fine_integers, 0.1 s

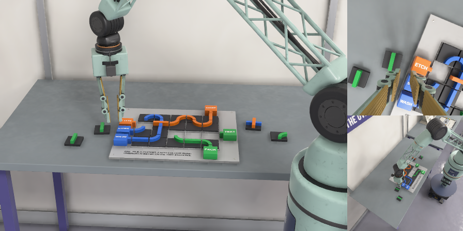R 698 -497 77, -2 1 -100, -97 -24 2, 28. Base. Camera 355 1166 926, 7 -89 -45, -100 -8 0
69779,-49745,7669,24696,-19354,-332,2760,0,0,0

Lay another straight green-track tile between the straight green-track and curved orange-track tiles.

73682,-50846,6696,23780,-20519,-45,2759,3,-1,0
